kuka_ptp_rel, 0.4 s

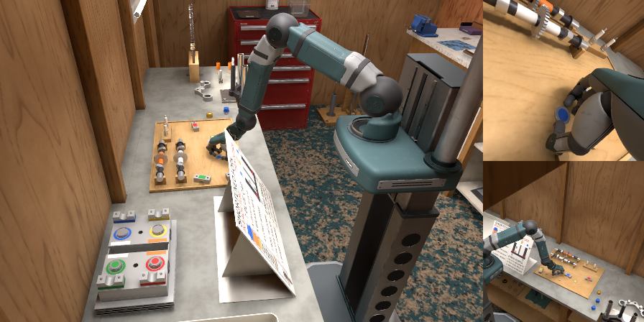R joints 38 62 105 -24 0, 500 -326 4, 0 0 -100, 79 -62 1, 15, tips 17 25 106, 18 68 107, 6 44 75. Torso joints 759. Base. Camera 533 873 846, -8 -81 -58, -100 9 2

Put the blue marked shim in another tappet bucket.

GRIP(11.3)
SET_thumb({thumb_x 0.3, thumb_y 2.6, thumb_z -0.2})
SET_index({index_x 0.1, index_y -4.2, index_z -0.7})
SET_middle({middle_x 0.0, middle_y 0.0, middle_z -1.6})
